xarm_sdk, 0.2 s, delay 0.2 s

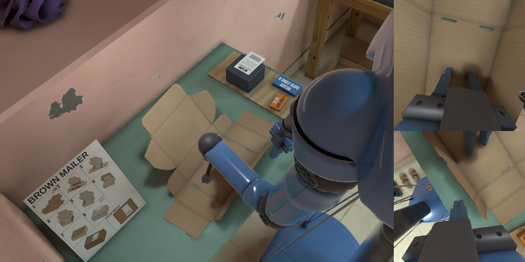R 308 -81 78, 21 26 -94, 90 -42 9, 0. L 448 30 18, 1 -24 -97, -100 -3 0, 40. Base. Camera 23 555 1195, 41 -41 -81, -80 -60 -10
right.set_servo_cartesian([308.0, -80.8, 78.4, 174.8, -18.7, 66.7])
right.set_gripper_position(3)
left.set_servo_cartesian([447.7, 30.3, 18.1, -179.9, -14.2, -88.5])
left.set_gripper_position(362)
base.move(0.0, 0.0, 0.0)

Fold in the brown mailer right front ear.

right.set_servo_cartesian([297.6, -125.6, 61.9, 204.4, -16.3, 30.1])
right.set_gripper_position(2)
left.set_servo_cartesian([447.6, 30.8, 5.8, -179.8, -14.2, -88.5])
base.move(-0.2, 0.1, 0.0)
